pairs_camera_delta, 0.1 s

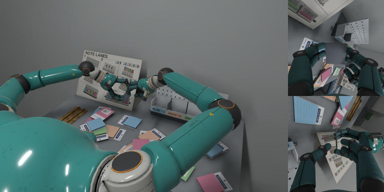R -53 -14 960, -61 28 74, -76 -47 -45, 24, tips 0 -21 146, 12 20 147, -12 20 147. L -93 -16 1013, 75 47 46, 65 -66 -39, 50, tips 0 34 146, 12 -33 146, -12 -33 146. Base. Camera 690, -1 -84 -54

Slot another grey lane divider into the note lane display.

R: position x=-5 y=+1 z=+4 grip=+1 thumb thumb_x=+0 thumb_y=+0 thumb_z=+0 index index_x=+0 index_y=+0 index_z=+0 middle middle_x=+0 middle_y=+0 middle_z=+0 | L: position x=+0 y=+0 z=+0 grip=-15 thumb thumb_x=+0 thumb_y=-5 thumb_z=-1 index index_x=+0 index_y=+4 index_z=+0 middle middle_x=+0 middle_y=+4 middle_z=-1 | base forward=+0 left=+0 turn_left=+0.0
